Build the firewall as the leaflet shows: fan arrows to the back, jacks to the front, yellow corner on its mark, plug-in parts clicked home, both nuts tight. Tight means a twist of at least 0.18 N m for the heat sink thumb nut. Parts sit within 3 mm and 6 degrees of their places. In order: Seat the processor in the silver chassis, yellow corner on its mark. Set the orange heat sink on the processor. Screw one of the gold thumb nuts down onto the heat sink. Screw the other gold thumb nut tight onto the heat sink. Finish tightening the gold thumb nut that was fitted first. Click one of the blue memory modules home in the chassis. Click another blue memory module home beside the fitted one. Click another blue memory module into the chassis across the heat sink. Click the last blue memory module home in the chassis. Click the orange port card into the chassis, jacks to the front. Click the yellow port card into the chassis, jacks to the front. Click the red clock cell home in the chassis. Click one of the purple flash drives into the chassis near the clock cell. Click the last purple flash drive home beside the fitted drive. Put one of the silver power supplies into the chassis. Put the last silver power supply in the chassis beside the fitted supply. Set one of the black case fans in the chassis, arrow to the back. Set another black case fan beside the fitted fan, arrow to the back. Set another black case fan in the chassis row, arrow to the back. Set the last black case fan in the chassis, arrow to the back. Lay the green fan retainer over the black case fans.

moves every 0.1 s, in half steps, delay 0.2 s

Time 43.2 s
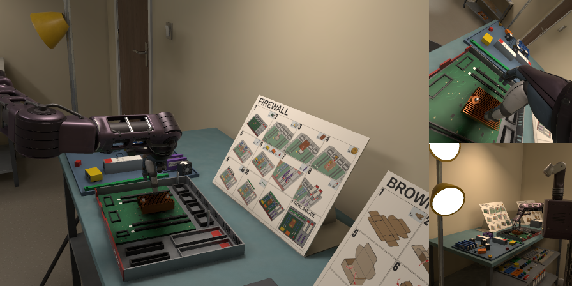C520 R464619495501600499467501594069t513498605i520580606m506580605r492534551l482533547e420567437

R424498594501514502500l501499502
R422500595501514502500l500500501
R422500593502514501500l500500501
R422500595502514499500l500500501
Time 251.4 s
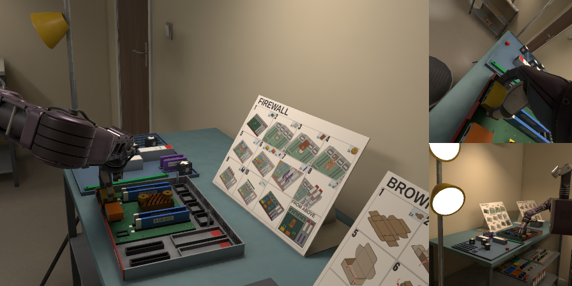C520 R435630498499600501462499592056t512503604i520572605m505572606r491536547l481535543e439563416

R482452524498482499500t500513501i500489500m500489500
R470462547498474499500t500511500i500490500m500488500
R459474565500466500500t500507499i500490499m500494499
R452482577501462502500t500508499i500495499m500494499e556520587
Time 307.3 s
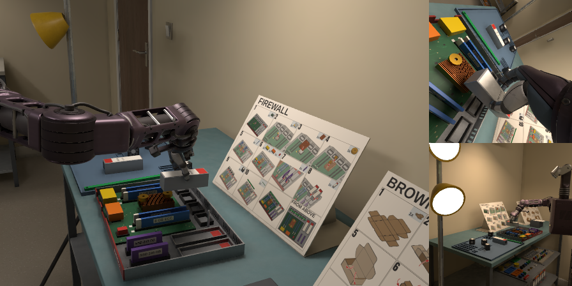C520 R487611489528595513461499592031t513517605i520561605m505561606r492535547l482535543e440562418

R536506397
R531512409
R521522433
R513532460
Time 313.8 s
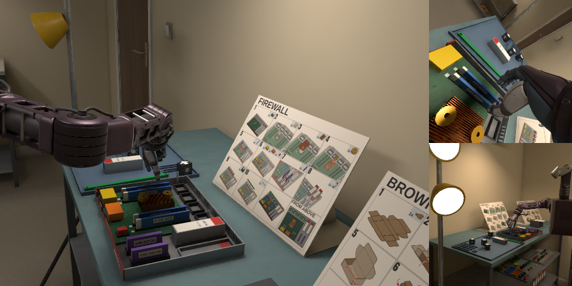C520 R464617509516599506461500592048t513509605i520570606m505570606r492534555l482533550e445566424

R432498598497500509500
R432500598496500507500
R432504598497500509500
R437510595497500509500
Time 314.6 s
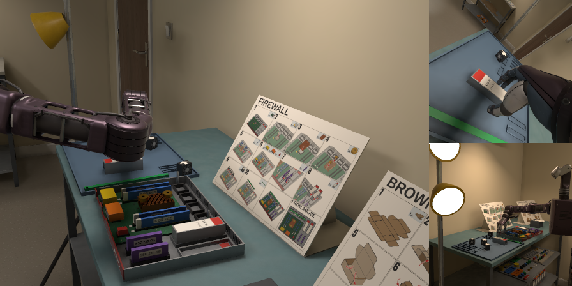C520 R438619548502600501461500592048t513509605i520570606m505570606r492534555l482533550e456578462

R494512506
hold
hold
hold
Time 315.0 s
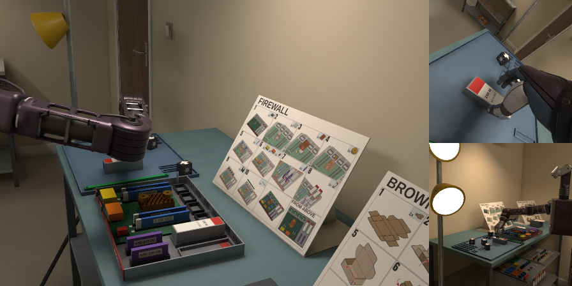C520 R434624553500600499461501592048t513509605i520570606m505570606r492534555l482533550e455581468

R499502498502502499500
R501506498502506499500
R501516498e500500494
R499524498
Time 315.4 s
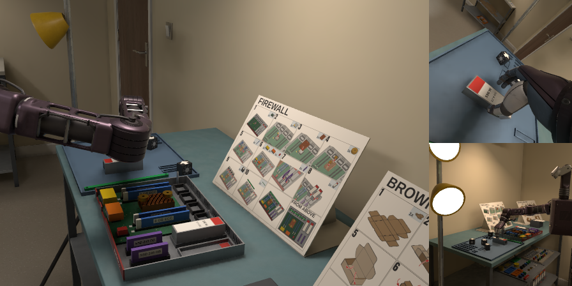C520 R434624553500600500462500592048t513509605i520570606m505570606r492534555l482533550e455581467

R498522499
R498514499
R498506501
R498502501
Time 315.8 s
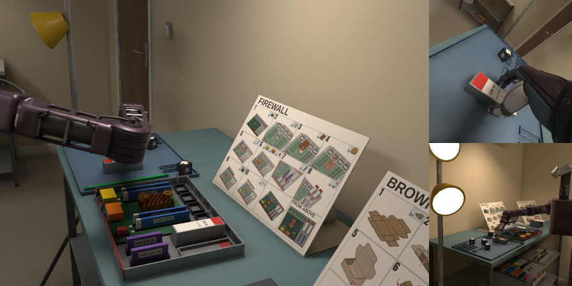C520 R434628553500600500464500593048t513509605i520570606m505570606r492534555l482533550e455582467

hold
Rt500505500i500495500m500494500
hold
Ri500495500
Rt500504500i500494500m500494500
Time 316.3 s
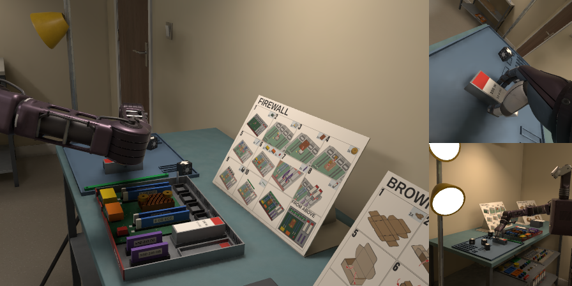C520 R434629553500600500464500593046t513510605i520569606m505569606r492534555l482533550e455582467

Rt500504500i500494500m500499500
Rt500504500i500499500m500500499
Rt500504500
Rt500503499i499496499m500496499
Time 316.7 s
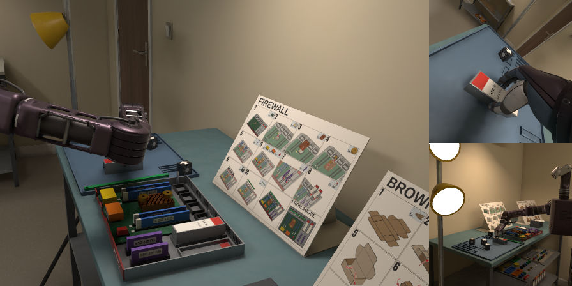C520 R434629553500600500464500593035t513516605i520563606m505563606r492534555l482533550e455582467

Rt501510498i499490499m500492499r499501498l500500499
Rt501517495i499486497m499488497r500500497l500500498
Rt502520495i499487497m499489497
Rt502522494m499490497r500500498l501500498
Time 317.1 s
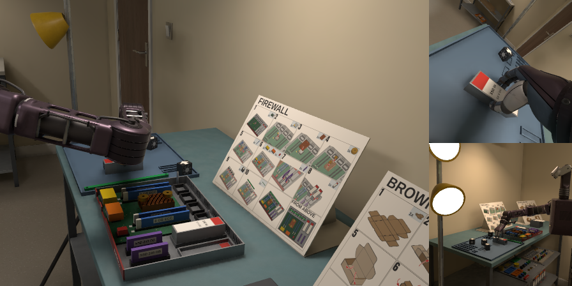C520 R434629553500600500464500593033t513517604i520562606m506563605r492534555l482533550e455582467

Rm500490497r500500498l501500498
Rr500500498
Rr500500498l500500498
hold
R498484499i498488497r500500498l500500498
R499458498
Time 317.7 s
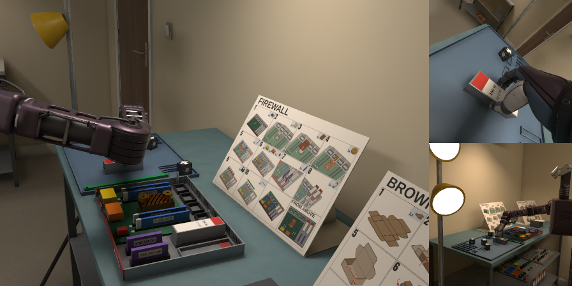C520 R434629553500600500464500593031t513518604i520560605m505561605r492534551l483533546e455582467

R507434488
R518424469r499501499l500501499
R532432446
R548448425
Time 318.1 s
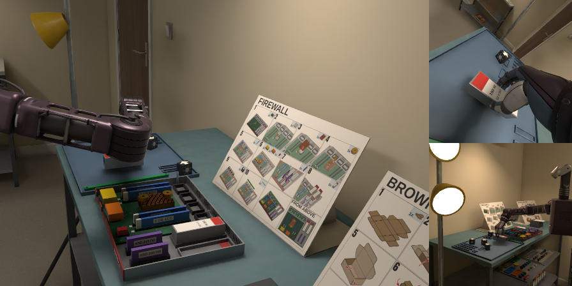C520 R435622552500600500464500593031t513517604i520560605m505561605r492533549l482533544e456579465

R556468410
R561484404r500501499l500501499
R555492412500506500500
R544496430500518500500
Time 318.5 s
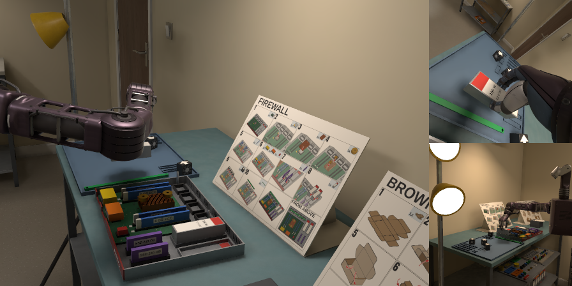C520 R444612538500600501464499593031t513517604i520560605m505561605r491534548l482534544e455573451

R532498448500528500500
R525500459498536501500
R522500464498540501500
R521498464500542500500
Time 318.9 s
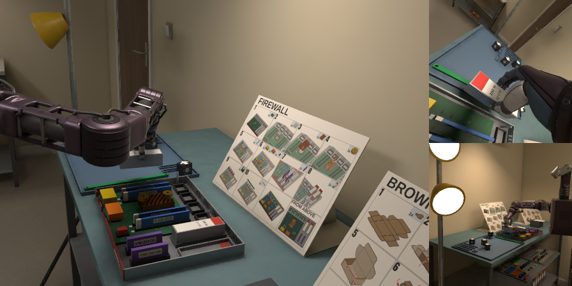C520 R454611522500600501474499597031t513517604i520560605m505561605r491535547l482535543e451569435

R521498464499540498500
R521498464499540498500
R521498466500540500500
R522498464500542500500
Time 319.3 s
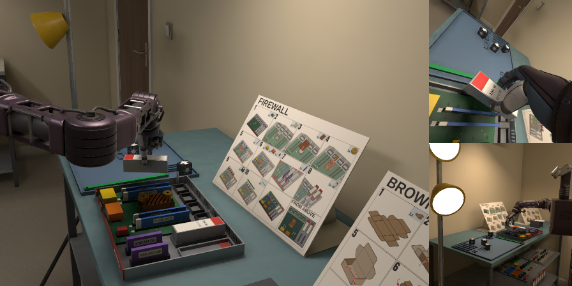C520 R459611515500600501502499600031t513517604i520560605m505561605r491535547l482535543e446566427

R521498464500540500500
R521498464498540501500
R521498466498540501500
R521496466500540500500
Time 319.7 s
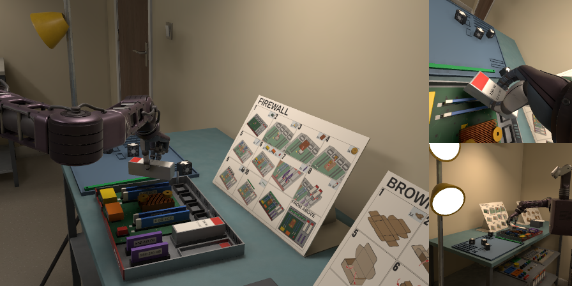C520 R464611507500600501531499595031t513517604i520560605m505561605r491535547l482535543e442563420

R521496466499540498500
R523498466499542498500
R523498466500542500500e487496483
R521498464500540500500t501522494r500501499e487500485
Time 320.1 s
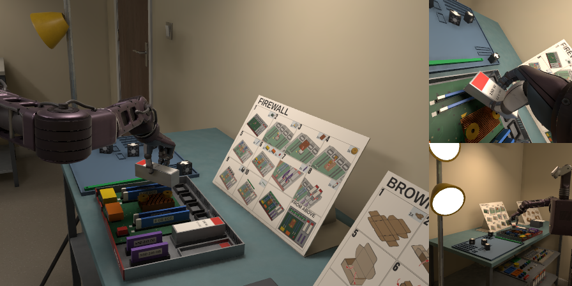C520 R468611500500600500556500583031t513517604i520560605m505561605r491535547l482535543e438560416

R521496464500540500500
R521498466500540500500
R523498466498542501500
R523498466498542501500
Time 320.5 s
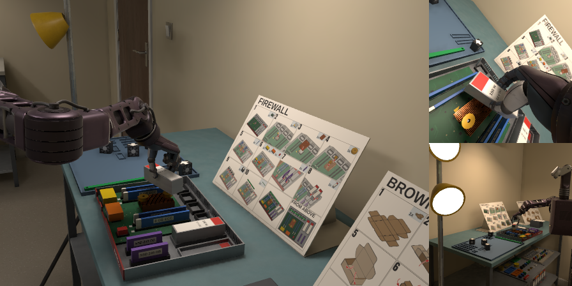C520 R473611493500600501577499563031t512517604i520560605m505561605r492536547l482535543e436560413

R521498466499540498500
R521498466499540498500
R521498464500540500500
R523496466500540500500
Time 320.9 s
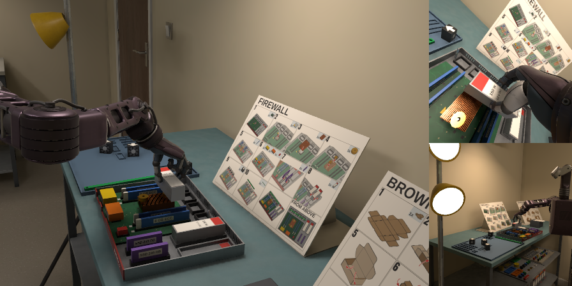C520 R478611485500600500592500538031t512517604i520560605m505561605r492536547l482535543e435559412

R523496466500540500500
R521498466498540501500
R521498466498540501500
R521498466499540498500
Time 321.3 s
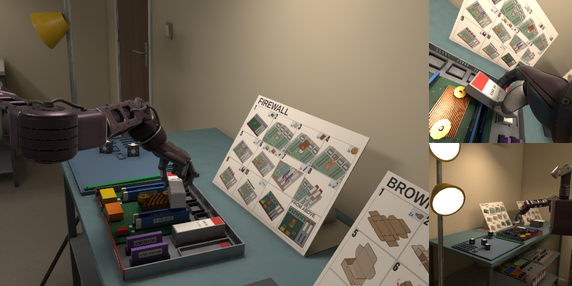C520 R483611478500600501599500510031t512517604i520560605m505561605r492536547l482535543e435559412

R521498466499540498500
R519498467500538500500e505490509
R520496469498538501500e508472512
R519498467498538501500e510458518
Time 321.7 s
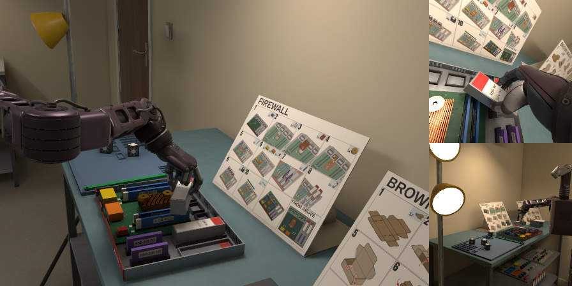C520 R487611470500600500598500482031t512517604i520560605m505561605r492536547l482535543e435559412

R522498468500538500500e510460520
R521500466499540498500e511464522
R523498466499540498500e511464524
R521500466500540500500e511468524
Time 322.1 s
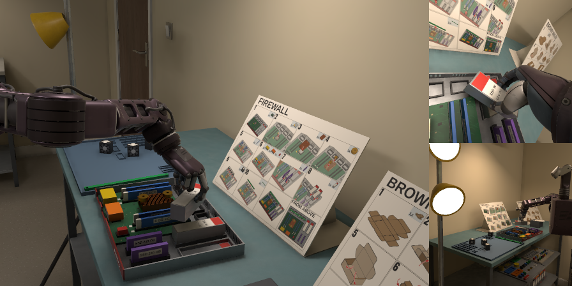C520 R492612463500600500590501456031t512517604i520560605m505561605r492536547l482535543e437553415

R521502466500540500500e512474526
R521504466500540500500e514480527
R521506466500540500500e514486527
R521510466499540498500e517492528
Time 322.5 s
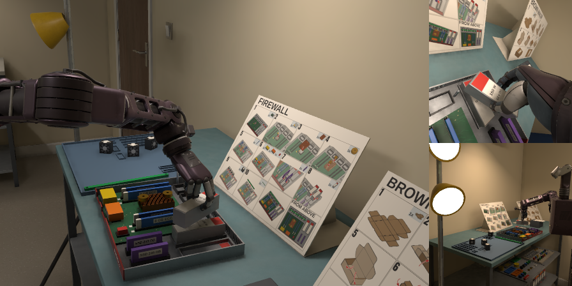C520 R497612456500600500574500432031t512517604i520560605m505561605r492536547l482535543e440546420

R518516469499540498500e520498532
R512520478500538500500e520502532
R508528485500532500500e520506532
R502540493e518504530
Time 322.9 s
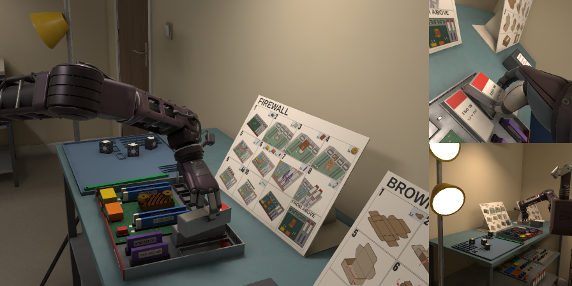C520 R501615449500600500552500414031t512517604i520560605m505561605r492536547l482535543e443544426

R499542498e514502525
R496528501500500500500e510500520
R498510501e507496515
hold
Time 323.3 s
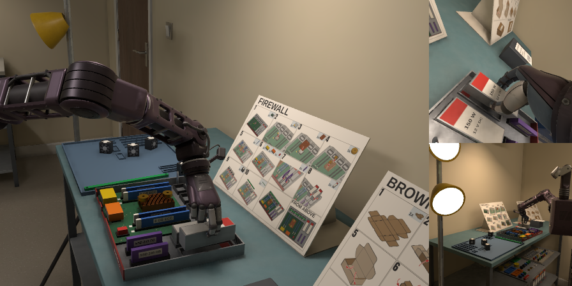C520 R503623447500600500539500408031t512517604i520560605m505561605r492536547l482535543e447545432

hold
hold
hold
hold
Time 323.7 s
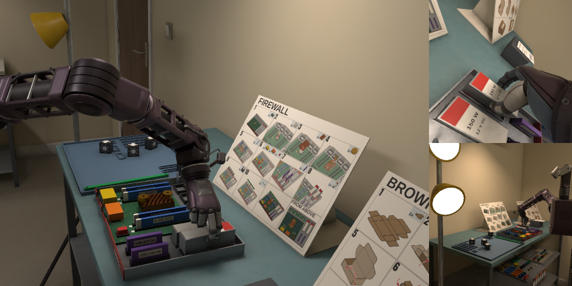C520 R503625447500600500539500408031t512517604i520560605m505561605r492536547l482535543e447544434

R496498501498504501500
R499500502497508503500e508500519
R499504504497508503500
R499508504t503522494i500489498e508498520
R498510501e504496513
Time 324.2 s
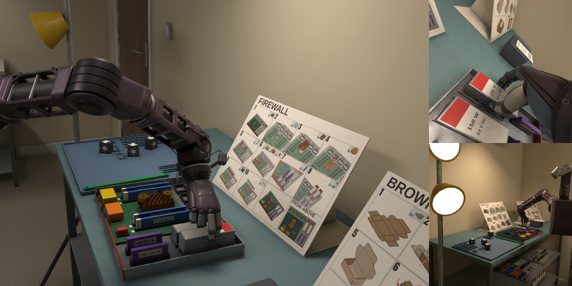C520 R503625447499600499536500407031t512517604i520560605m505561605r492536547l482535543e448544435

R498508499e503498511
R498508499e503500510
R498508501e503500510
R496506501e504502507
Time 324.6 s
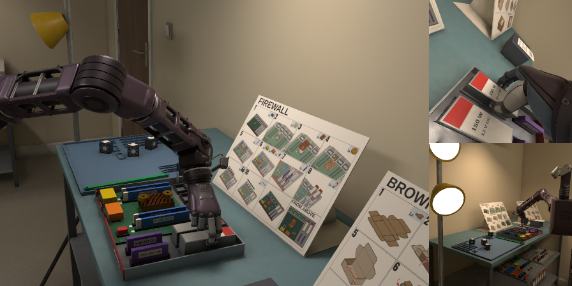C520 R503628447498600499535500406031t513517604i521560606m506561605r492536547l482535543e449544439

Re501500502
hold
hold
hold
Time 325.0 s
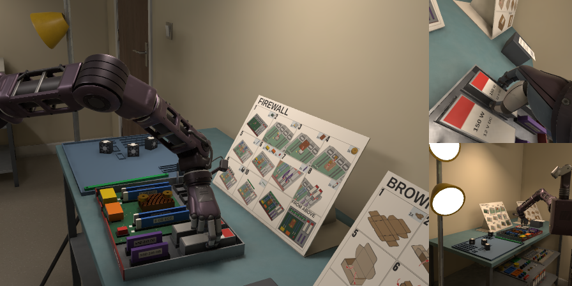C520 R503629447498600499535499406031t513517604i521560606m506561605r492536547l482535543e450543440

R498498501t501513497i499493498m499493498
R498496501t500502500i500499500m500499500
Rt500498500i500502500m500502500
R498492501t500496500i500504500m500504500
R498478501500496500500t500495500i500507500m500506500r500499501l500500501e494480502
R498464501500488500500t500499500i499503500m500502500l500499502e489462503
R497460503500476500500t500499500i499502500r500497503l501498502e484460495
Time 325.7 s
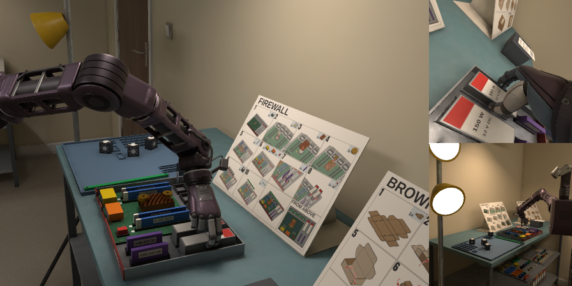C520 R503629447498600499535500406036t513515605i521563606m506563605r492536547l482535543e450543440

R497466503500466500500i499499500r500499505l500499503e480468483
R499470504500460500500r500499504
R500472506500460500500l500500502
R499472511500460500500r500500502
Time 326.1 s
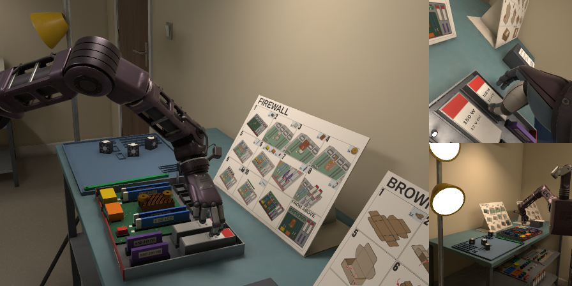C520 R503622448498600499549500413041t513513605i520566606m505566605r492533550l482533545e447536439

R498472513500460500500t500501500l500500501
R498474515500460500500r500500502l500500501
R501476516500458500500r500500502l500500501
R501480518500458500500l500500501e484480490
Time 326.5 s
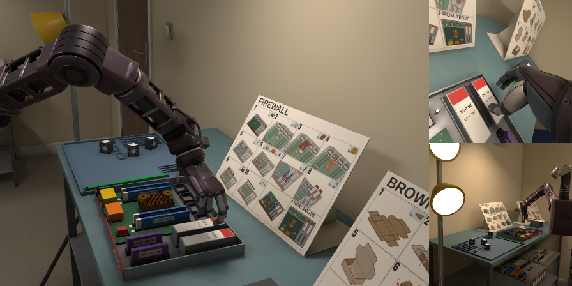C520 R503616450499600498574500433040t513513605i520566606m505566605r492534553l482533547e442530435

R501480523500460500500l500500501
R501482525502460499500r500500501l501500502
R502484527502460499500
R502486527500458500500
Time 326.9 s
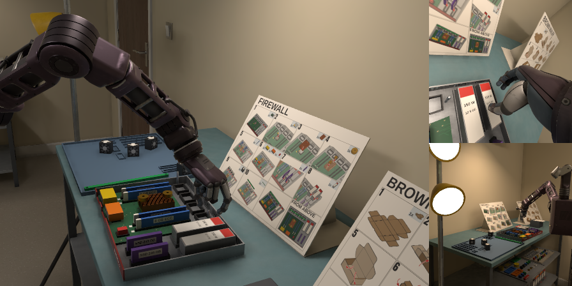C520 R503611454499600498590500457040t513513605i520566606m505566605r492533555l481533548e439526433

R500488527500460500500
R500490527500460500500e495494497
R502492527500460500500e496494501
R502494529500458500500e499498502
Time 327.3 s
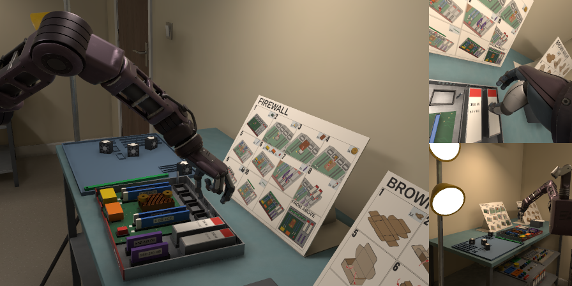C520 R504609459500600499599500485040t513513605i520566606m505566605r492533556l482533550e437525431

R503496530502458499500e501500502
R501496529502460499500
R501496529500460500500
R501496531500458500500
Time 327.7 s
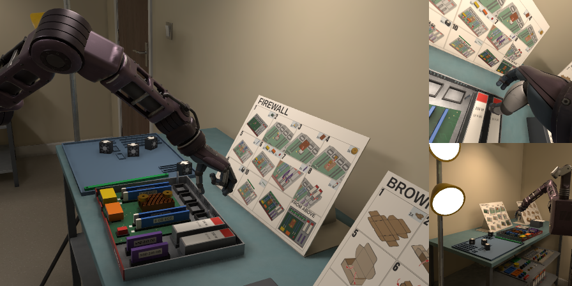C520 R505608465500600499599500514040t513513605i520566606m505566605r492533556l482533550e436524431

R503498530500458500500
R502500529500458500500
R501500529500458500500
R499500530500458500500
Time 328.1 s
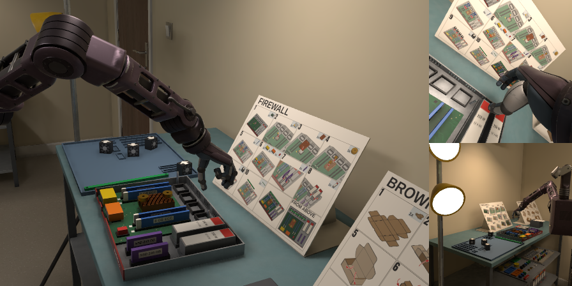C520 R506607471500600499591500542040t513513605i520566606m505566605r492533556l482533550e437526430

R499498530500458500500
R499498530500458500500
R499500530500458500500
R499502532500458500500
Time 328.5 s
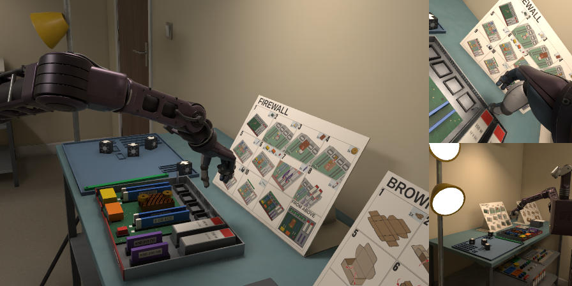C520 R506607476500600499575500566040t513513605i520566606m505566605r492533556l482533550e439540422

R500500534500458500500
R497500526500462500500e520628511
R498500520500466500500e515634523
R498500521500466500500
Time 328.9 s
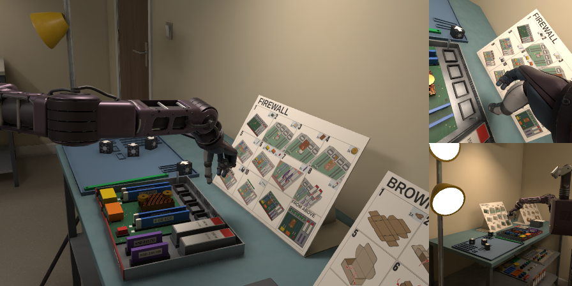C520 R506607483500600500553500585040t513513605i520566606m505566605r492533556l482533550e443555422

R497500530500462500500e521560550
R495500531500460500500e520526546
R495498531500458500500e521512548
R494498529500460500500e521506548
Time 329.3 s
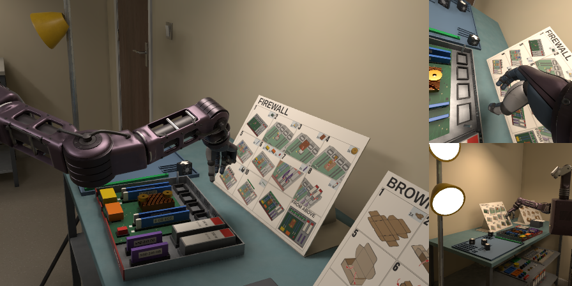C520 R506608487500600500530500596040t513513605i520566606m505566605r492533556l482533550e446576428

R495498531500460500500e522486545
R492498530500460500500e522466539
R493496525500462500500e519454534
R492498523500464500500e517454537
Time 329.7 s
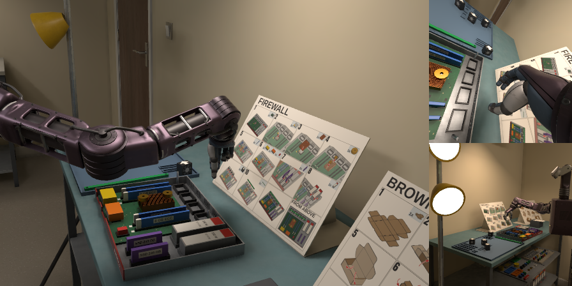C520 R506608493500600500501500600040t513513605i520566606m505566605r492533556l482533550e451577438

R494498523500468500500e516454539
R494500523500468500500
R493500525499470498500
R488502529500470500500e511458555
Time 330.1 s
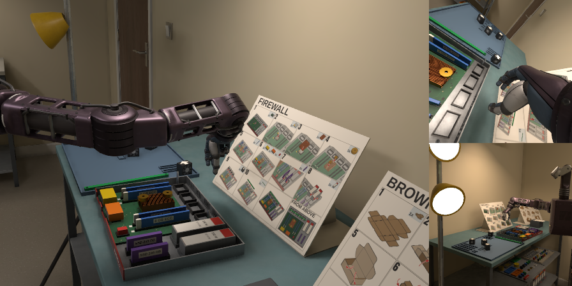C520 R505608498499600500476499597040t513513605i520566606m505566605r492533556l482533550e454567445

R488498535498474501500e505446563
R479496561498486499500e503460551
R466498588e503484539
R454506604500498500500e502504535
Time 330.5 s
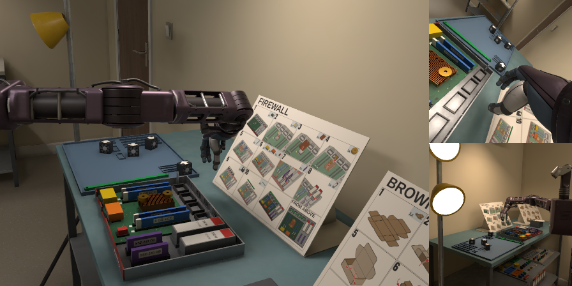C520 R503608505500600500458500591040t513513605i520566606m505566605r492533556l482533550e456558456

R450510605e502502541
R451522601500500500500
R457534586
R470546559
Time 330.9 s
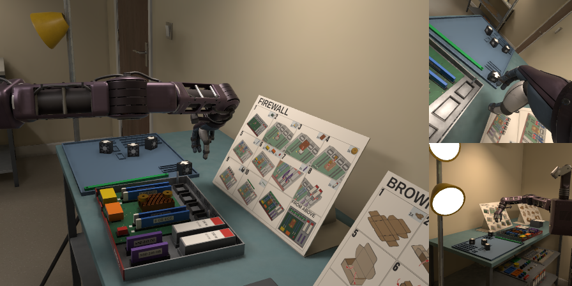C520 R495609526500600500456500590040t513513605i520566606m505566605r492533556l482533550e457556464

R483548532
R491532511
hold
hold
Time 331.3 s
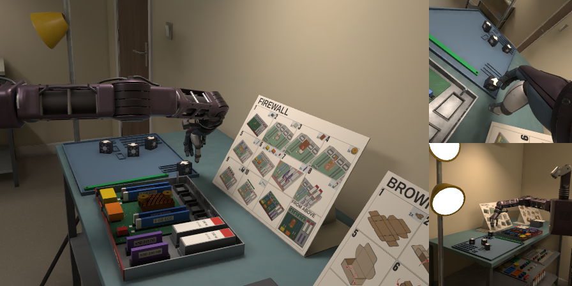C520 R490618537500600499457501590040t513513605i520566606m505566605r492533556l482533550e457560472

hold
hold
B498497505
B493488518
R498498499 B486474537
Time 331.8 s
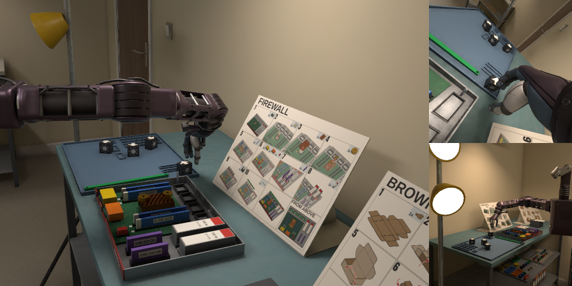C520 R490619537500600500457500590040t513513605i520566606m505566605r492533556l482533550e457560472

B481463553
B478456562
B477456563
B480462555
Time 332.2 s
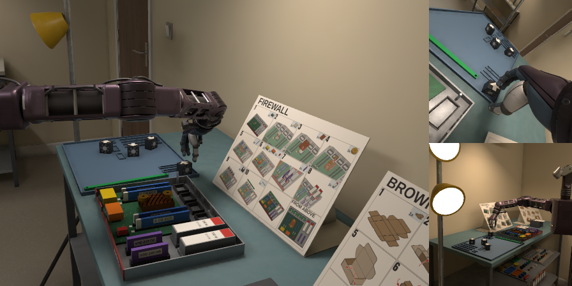C520 R487618542500600500449500586040t513513605i520566606m505566605r492533556l482533550e461561473

B485472541
B492485522
hold
hold
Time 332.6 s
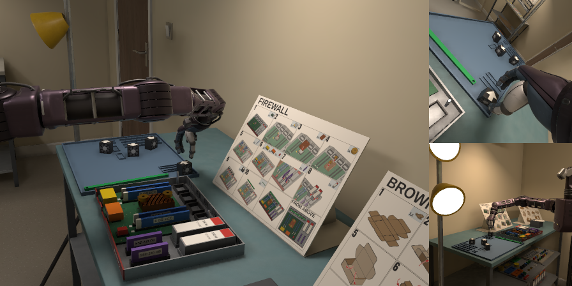C520 R484618547500600500436500577040t513513605i520566606m505566605r492533556l482533550e468560477

hold
hold
hold
hold
